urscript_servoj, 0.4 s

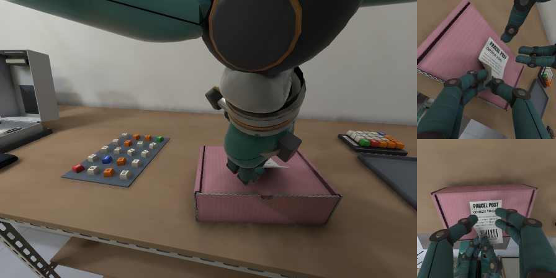R joints 84 35 -67 75 -94 97 -33, 500 -94 133, -10 -6 -99, -1 -100 6, 30, tips 0 -24 146, 12 23 147, -12 23 147. L joints 91 27 -89 113 44 -74 -120, 418 -83 111, 53 -24 -81, 42 -76 50, 0, tips 0 5 144, 12 -5 146, -12 -4 145. Torso joints 489. Base. Head 0 28. Camera 199 0 275, 88 0 -47, 0 -100 0
servoj([1.4667, 0.6045, -1.1743, 1.3098, -1.6332, 1.6940, -0.5750]) # right
rq_move(194) # right
set_thumb([0.000, -0.024, 0.146]) # right
set_index([0.012, 0.023, 0.147]) # right
set_middle([-0.012, 0.023, 0.147]) # right
servoj([1.5863, 0.4637, -1.5474, 1.9747, 0.7686, -1.2897, -2.0922]) # left
rq_move(255) # left
set_thumb([0.000, 0.005, 0.144]) # left
set_index([0.012, -0.005, 0.146]) # left
set_middle([-0.012, -0.004, 0.145]) # left
set_torso([0.489])
set_base([0.000, 0.000, 0.0000])
set_head([0.0016, 0.4891])

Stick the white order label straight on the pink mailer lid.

servoj([1.4662, 0.6059, -1.1738, 1.3113, -1.6328, 1.6936, -0.5750]) # right
rq_move(195) # right
set_thumb([0.000, 0.000, 0.142]) # left
set_index([0.012, 0.001, 0.143]) # left
set_middle([-0.012, 0.002, 0.142]) # left
